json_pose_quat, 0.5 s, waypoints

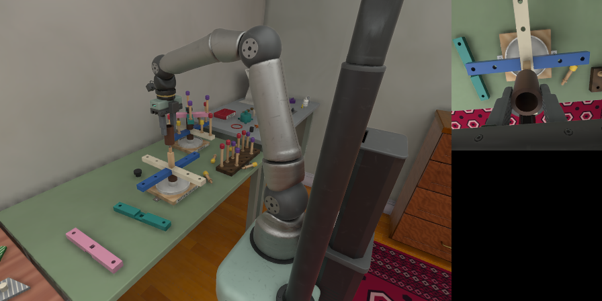R 524 -54 268, 0 0 -100, 0 -100 0, 36. Base. Camera -98 526 618, 48 -75 -46, -83 -55 4
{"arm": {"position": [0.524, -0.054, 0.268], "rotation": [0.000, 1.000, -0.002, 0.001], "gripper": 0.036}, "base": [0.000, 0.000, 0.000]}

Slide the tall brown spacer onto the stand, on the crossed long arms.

{"arm": {"position": [0.524, -0.054, 0.218], "gripper": 0.000}}
